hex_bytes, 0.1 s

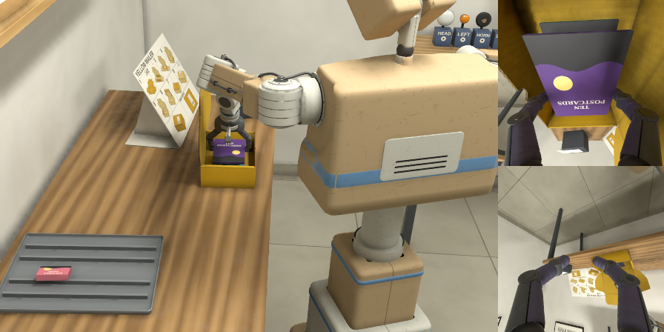R 459 843 1784, -53 77 37, -58 0 -82, 36, tips 0 -26 146, 0 26 147. L -32 977 1857, 0 93 37, -100 0 0, 94, tips 0 55 147, 0 -55 147. Base. Camera 1048, 2 49 87, 100 -3 0

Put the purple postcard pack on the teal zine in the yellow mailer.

800800800800800800B6D8008008008008008008338048648008008005F2800800800800800800800800800
